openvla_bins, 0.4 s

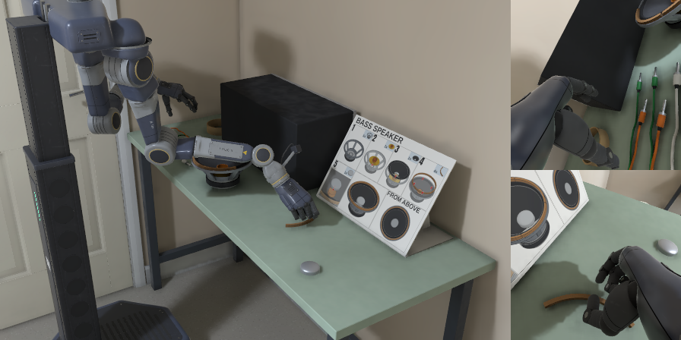R 165 139 1781, 35 72 60, 54 37 -76, 9, tips 18 30 106, 18 64 108, 6 43 74, -10 40 66, -21 39 60. L -285 -230 2262, 36 72 59, -91 15 38, 94, tips 15 8 124, 24 -101 125, 6 -101 125, -10 -40 66, -22 -39 59. Base. Camera 930, 0 -90 -44

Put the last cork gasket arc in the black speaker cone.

128 143 137 128 129 129 23 128 128 128 128 128 128 128 128 128 128 128 128 128 128 128 128 128 128 128 128 128 248 128 128 128 128 128 128 128 128 128 128 128 128 128 128 128 128 128 128
